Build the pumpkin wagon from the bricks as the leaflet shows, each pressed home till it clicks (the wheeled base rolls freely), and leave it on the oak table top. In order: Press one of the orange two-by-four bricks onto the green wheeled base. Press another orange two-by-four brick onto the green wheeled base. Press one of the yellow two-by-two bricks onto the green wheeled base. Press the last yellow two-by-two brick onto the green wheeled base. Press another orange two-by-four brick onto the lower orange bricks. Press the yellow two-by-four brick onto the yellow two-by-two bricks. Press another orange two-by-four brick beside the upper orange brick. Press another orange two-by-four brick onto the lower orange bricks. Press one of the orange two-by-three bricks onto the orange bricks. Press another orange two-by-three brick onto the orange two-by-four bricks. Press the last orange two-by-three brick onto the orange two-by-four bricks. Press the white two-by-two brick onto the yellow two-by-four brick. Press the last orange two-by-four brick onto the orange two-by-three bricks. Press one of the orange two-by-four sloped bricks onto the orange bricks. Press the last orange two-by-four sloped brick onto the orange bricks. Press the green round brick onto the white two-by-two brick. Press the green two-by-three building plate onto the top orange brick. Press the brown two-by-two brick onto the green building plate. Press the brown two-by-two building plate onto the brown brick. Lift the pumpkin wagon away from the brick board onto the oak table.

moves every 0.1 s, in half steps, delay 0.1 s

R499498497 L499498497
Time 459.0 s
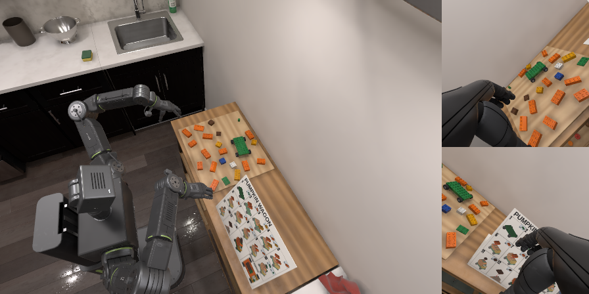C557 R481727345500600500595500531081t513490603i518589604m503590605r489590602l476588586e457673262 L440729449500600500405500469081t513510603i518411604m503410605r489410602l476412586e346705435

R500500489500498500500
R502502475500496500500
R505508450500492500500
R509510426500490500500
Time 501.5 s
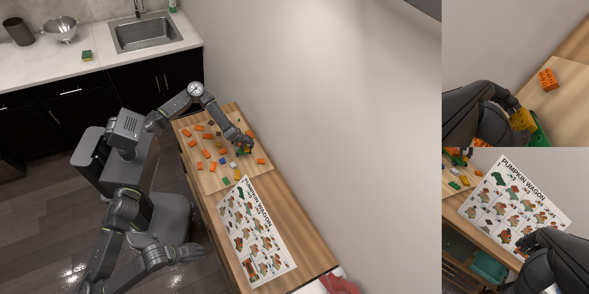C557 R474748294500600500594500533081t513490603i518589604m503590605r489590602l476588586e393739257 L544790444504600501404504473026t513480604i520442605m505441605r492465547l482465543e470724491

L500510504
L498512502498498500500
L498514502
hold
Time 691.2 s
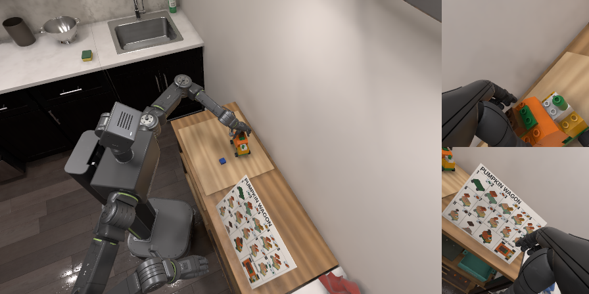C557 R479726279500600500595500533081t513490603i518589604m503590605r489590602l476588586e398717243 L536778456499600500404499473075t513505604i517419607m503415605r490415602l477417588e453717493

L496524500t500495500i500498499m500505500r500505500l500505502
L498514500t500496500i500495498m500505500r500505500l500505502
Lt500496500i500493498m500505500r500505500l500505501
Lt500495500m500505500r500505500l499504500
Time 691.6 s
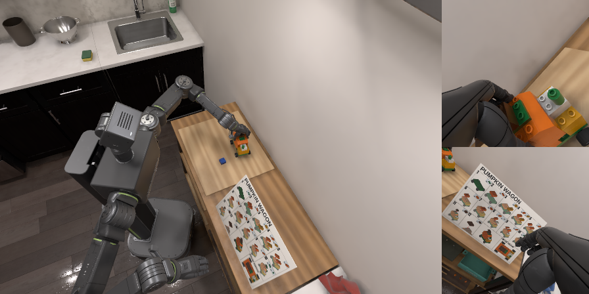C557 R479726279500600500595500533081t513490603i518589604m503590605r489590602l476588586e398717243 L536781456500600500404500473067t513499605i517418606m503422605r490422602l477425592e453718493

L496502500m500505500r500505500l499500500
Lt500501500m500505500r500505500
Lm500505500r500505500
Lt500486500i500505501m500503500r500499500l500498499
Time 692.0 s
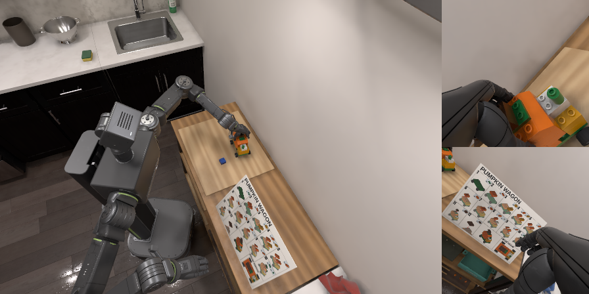C557 R479726279500600500595500533081t513490603i518589604m503590605r489590602l476588586e398717243 L536781456500600500404500473067t513500604i517414605m503426605r490426602l477425592e453718493

Lt501470498i500513503m500505500r500497500
Lt502460493i500518503m500509499
Lm500510499r500504500l499499500
Lm501512498l499501500
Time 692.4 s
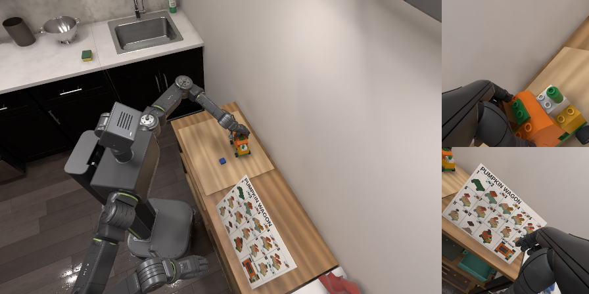C557 R479726279500600500595500533081t513490603i518589604m503590605r489590602l476588586e398717243 L535781456499600500404499473060t513495605i517421607m503425605r490424602l478424591e453718493

Lr500505500
L500490500
L500478500r500503500
L504458496500502498500
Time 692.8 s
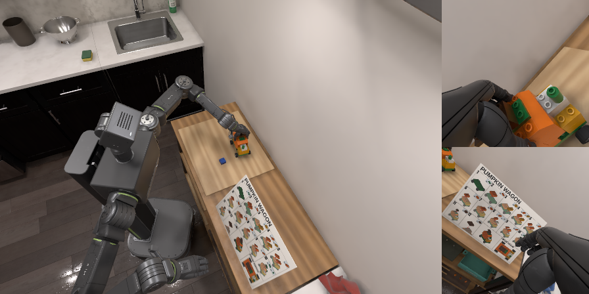C557 R479726279500600500595500533081t513490603i518589604m503590605r489590602l476588586e398717243 L536781456499600500404499473060t513495605i517421607m504425605r490425602l477425591e453718493

L508440486500508498500
L519440467500518500500
L531452447500528500500
L542470433500534500500e551488475
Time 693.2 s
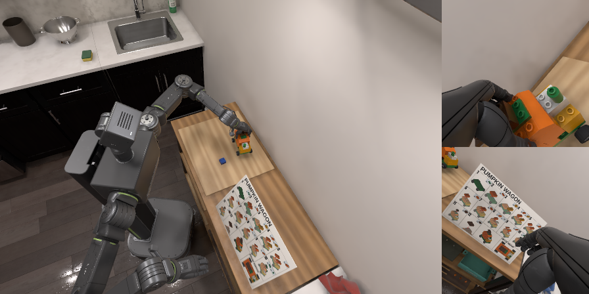C557 R478726280500600500595500533081t513490603i518589604m503590605r489590602l476588586e398717243 L538772452499600500402499481060t513495605i517421607m504425605r490425602l477425591e455716492

L546482427500538500500e557490468
L546488427500538498500e557492466
L546490425500540498500e557496462
L546492425500540498500e555498461
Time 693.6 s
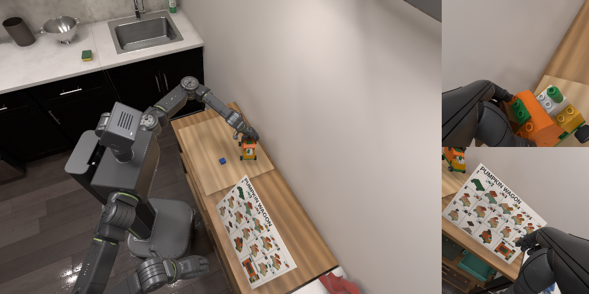C557 R479726279500600500595500533081t513490603i518589604m503590605r489590602l476588586e398717243 L547770439499600501400499504060t514495605i517421607m504425605r490425602l477425591e465715487

L546492425498540498500e557498458
L546494427498538500500
L546496427500538500500t500464492m500512498l501501501
L546498427500538498500
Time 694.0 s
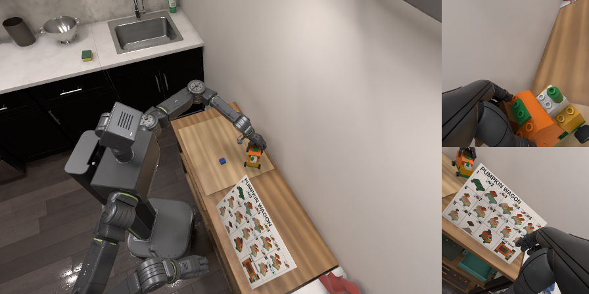C557 R479726279500600500595500533081t513490603i518589604m503590605r489590602l476588586e398717243 L555769426499600500404499527060t513495605i517421607m504425605r490425602l477424591e474714479

L546500425500540498500
L546502425498540498500
L546502427498540498500
L546504427500538498500
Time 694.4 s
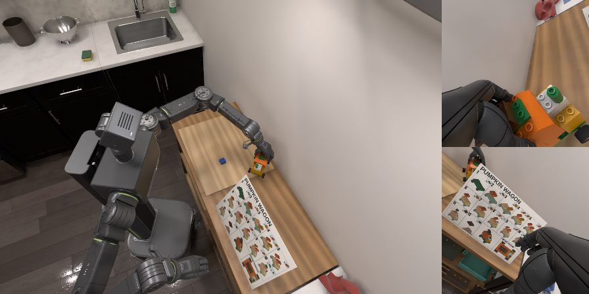C557 R479726279500600500595500533081t513490603i518589604m503590605r489590602l476588586e398718243 L563770413499600501413499549060t513495605i517421607m503425605r490425602l478424591e483716469

L546506427500538498500
L544508427500538500500
L546510427500538500500
L542522431500536498500
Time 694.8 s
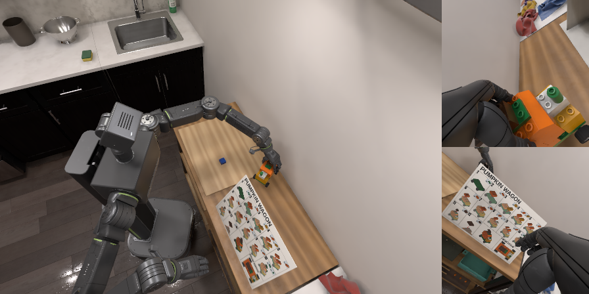C557 R479726279500600500595500533081t513490603i518589604m503590605r489590602l476588586e398718243 L571771401499600501426498567060t513495605i517421607m503425605r490425602l478424591e491720454

L536538439500532498500i499512501r500504500l500503501
L525550457500524498500
L511552478
L502538494
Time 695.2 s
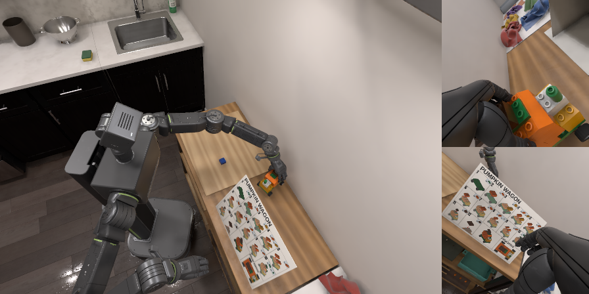C557 R479726279500600500595500533081t513490603i518589604m503590605r489590602l476588586e398718243 L577779392499600501437499578058t513495605i516422607m503424605r489425602l477425592e496726438

L496520502
hold
hold
Li501509501r501504500
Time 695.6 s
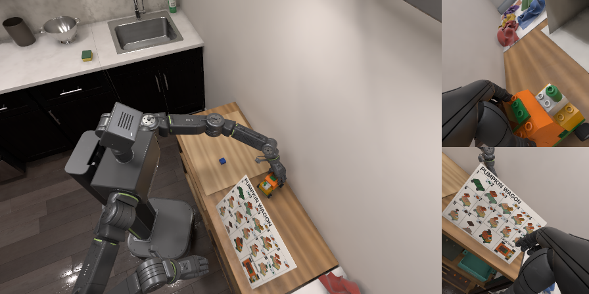C557 R479726279500600500595500533081t513490603i518589604m503590605r489590602l476588586e398718243 L577782392500600501437499578058t514495605i516422607m503424605r489424602l477425592e495728437

hold
L498498502
L498502502
L496508500
L496510500t499465492r500505500
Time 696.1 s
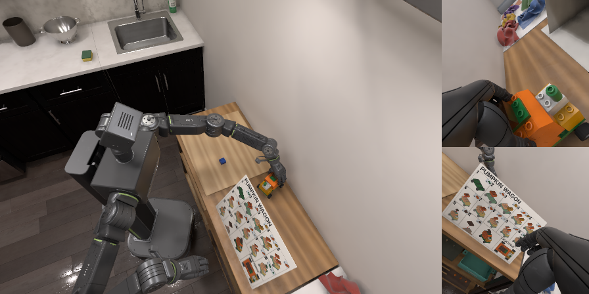C557 R479726279500600500595500533081t513490603i518589604m503590605r489590602l476588586e398718243 L577783392500600501437499578058t514494605i517422607m503424605r490424602l477425592e495728437

L496508502
L496504502
L496502502
hold
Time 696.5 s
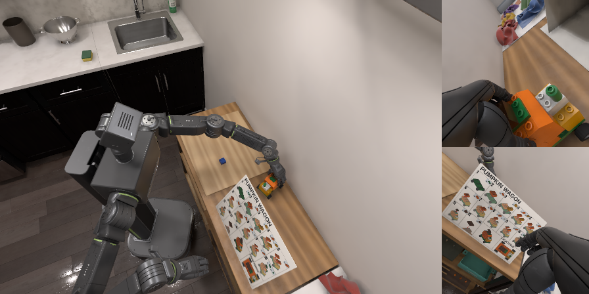C557 R479726279500600500595500533081t513490603i518589604m503590605r489590602l476588586e398718243 L577784392500600501437499578058t514494605i517422607m503424605r490424602l477425592e495729437

hold
Lt498466493m500514499l501503501
L498502504t498470495i500508501m500512499r500504500
L498500502t499487500i500503501m500505500r500502500l500501500
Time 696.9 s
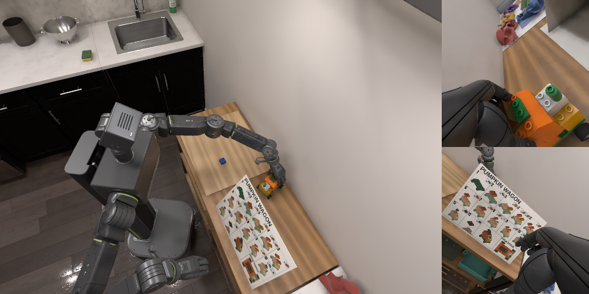C557 R479726279500600500595500533081t513490603i518589604m503590605r489590602l476588586e398718243 L577784392500600501438499578059t514494605i517422607m503424605r490424602l478424591e495729436

Lt500501500i500499500m501500500r500499500l499500500
Lt500501500m500499500l500499500
L496500502t500501500i500501500m500498500r500498500l500497499
Lt500501500i500499500m500497500r500497500
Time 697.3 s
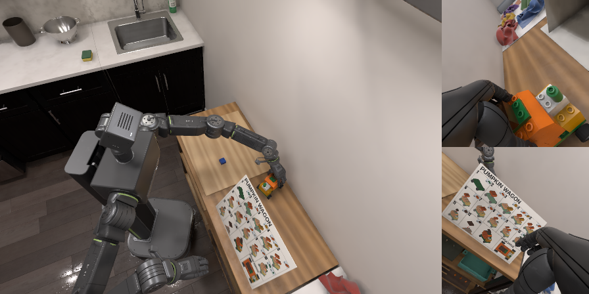C557 R479726279500600500595500533081t513490603i518589604m503590605r489590602l476588586e398718243 L577784391500600501437499578064t514498605i517419607m503423605r490423602l477424591e495729436

L496498504t500503500i500498500m500495500r500495500l500495498
L496492504t499512498i501494498m500490500r500492500l499493497
L496484502t499513498i501493498m500489500r500490500l499491496
L496468502t499509498i501492497m500493500e506476504
